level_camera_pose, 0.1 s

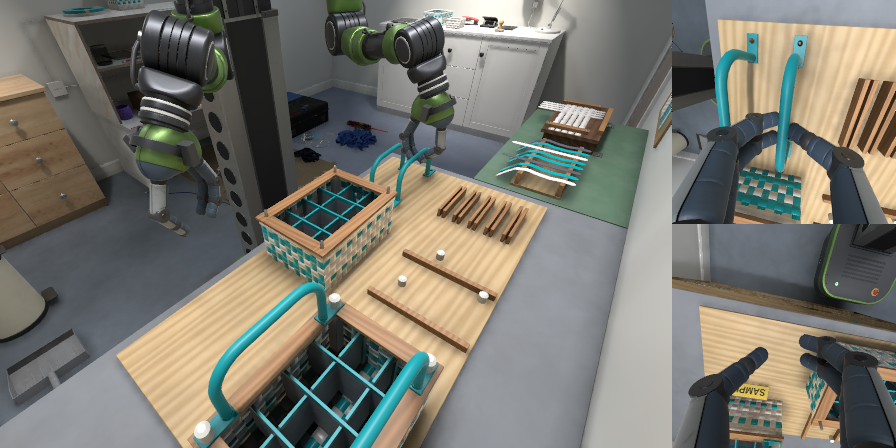R -233 313 404, 0 100 0, 39 0 92, 34, tips 0 -26 146, 12 25 147, -12 25 147. L 183 367 693, -13 99 10, 76 16 -63, 5, tips 0 11 144, 12 -12 146, -12 -12 146. Base. Camera 1273, -2 64 77, 100 3 0
R442578351500600500539500592034t500500500i500500500m500500500 L546592423487599510576516437005t500500500i500500500m500500500 B500500500

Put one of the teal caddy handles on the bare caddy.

Ri500501500m500501500 L546583423487599510576516437000t500476487i500521490m500520490
